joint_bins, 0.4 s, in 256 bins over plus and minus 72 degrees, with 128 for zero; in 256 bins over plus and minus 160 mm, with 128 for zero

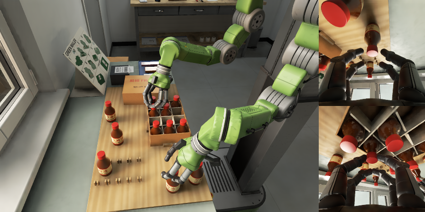R joints -20 -20 43 86 160 101 35, 486 1 909, 33 33 -88, -71 71 0, 19, tips 19 -17 146, 18 18 146, -18 5 141, -18 -5 141. L joints 31 -22 35 99 164 113 7, 453 317 907, 45 -15 -88, 32 95 0, 39, tips 18 27 146, 18 -27 147, -18 -27 147, -18 27 146. Torso joints 775. Base. Camera 538 655 1454, -10 -76 -64, -99 12 1

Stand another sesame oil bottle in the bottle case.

128 128 128 128 128 128 128 12 129 107 139 128 158 145 128 145 139 128 111 139 128 129 128 127 128 127 128 42 128 120 128 128 138 128 128 137 128 128 119 128 128 128 128 128
